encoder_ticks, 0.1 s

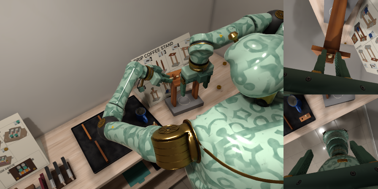R joints 115 5 -88 107 -105 106 -119, 317 49 1190, 4 1 -100, 13 -99 0, 92. L joints 58 37 -49 91 121 -78 154, 521 87 1080, 8 -81 -59, 99 11 -1, 22. Torso joints 405. Base. Camera -245 354 1824, 68 -11 -72, -25 -96 -9
3361,2107,1048,3263,855,3256,691,92,2704,2471,1485,3079,3429,1162,3802,22,405,0,0,2048

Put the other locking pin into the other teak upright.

3318,2072,994,3229,802,3181,634,74,2705,2471,1485,3077,3430,1161,3801,22,405,0,0,2048
